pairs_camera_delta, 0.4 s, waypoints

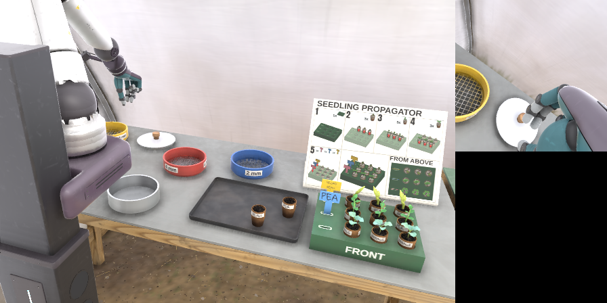R -366 -186 1380, -4 89 45, 29 -42 86, 22, tips 15 29 124, 24 66 125, 7 65 125, -10 40 66, -21 39 59. Base. Camera 662, 3 -90 -44

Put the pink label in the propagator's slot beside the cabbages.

position x=-140 y=-34 z=+88 rotation rx=-0.1 ry=+0.0 rz=+0.0 grip=+1 thumb thumb_x=+0 thumb_y=-1 thumb_z=+0 index index_x=+0 index_y=+0 index_z=+0 middle middle_x=+0 middle_y=+0 middle_z=+0 ring ring_x=+0 ring_y=+0 ring_z=-1 little little_x=+0 little_y=+0 little_z=+0 | base forward=+0 left=+0 turn_left=+0.0
